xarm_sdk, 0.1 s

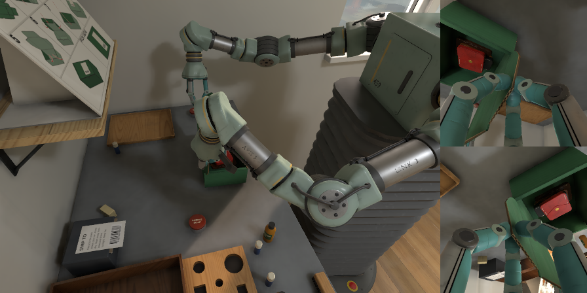R 650 -221 184, -2 36 -93, -64 71 29, 1, tips 0 -8 146, 9 5 146, -6 2 146. L 604 91 185, 9 -35 -93, 41 86 -29, 0, tips 0 5 146, 10 -6 146, -6 -4 147. Base. Camera 589 594 696, -3 -74 -67, -100 3 2
right.set_servo_cartesian([650.2, -220.7, 184.0, 162.7, 12.5, -141.9])
right.set_gripper_position(3)
right.move_thumb(0.0, -8.0, 145.6)
right.move_index(8.7, 5.2, 146.4)
right.move_middle(-6.2, 2.3, 145.7)
left.set_servo_cartesian([604.1, 91.1, 184.5, -162.9, 12.8, 158.4])
left.set_gripper_position(0)
left.move_thumb(0.0, 5.1, 146.4)
left.move_index(9.7, -6.0, 146.2)
left.move_middle(-6.2, -4.2, 146.6)
base.move(0.0, 0.0, 0.0)

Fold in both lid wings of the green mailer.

right.set_servo_cartesian([649.3, -221.5, 184.5, 162.7, 12.5, -141.9])
right.set_gripper_position(28)
right.move_thumb(0.0, 5.4, 137.5)
right.move_index(-10.9, -5.9, 133.1)
right.move_middle(11.5, -6.8, 133.0)
left.set_servo_cartesian([604.1, 91.1, 185.0, -162.9, 12.9, 158.4])
left.move_thumb(0.0, -6.3, 140.0)
left.move_index(-3.9, 2.3, 137.6)
left.move_middle(7.7, 4.2, 137.0)
